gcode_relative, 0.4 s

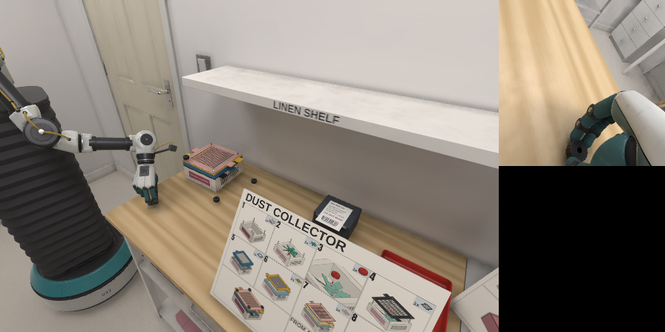R 298 -587 18, 0 -1 -100, -60 -80 1, 17, tips 15 32 123, 24 63 125, 6 65 125, -9 41 57, -21 41 52. Base. Camera 80 -1375 647, 56 62 -55, 74 -67 -1

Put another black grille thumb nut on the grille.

G91 G1 X0.9 Y0.3 Z22.9 A0.4 B0.1 C1.3 S2.0
M100 (thumb) 0.0 1.5 -0.9
M100 (index) -0.1 -1.0 -0.1
M100 (middle) 0.5 -1.2 -0.3
M100 (ring) -1.1 1.9 -0.9
M100 (little) -0.5 1.2 -1.1
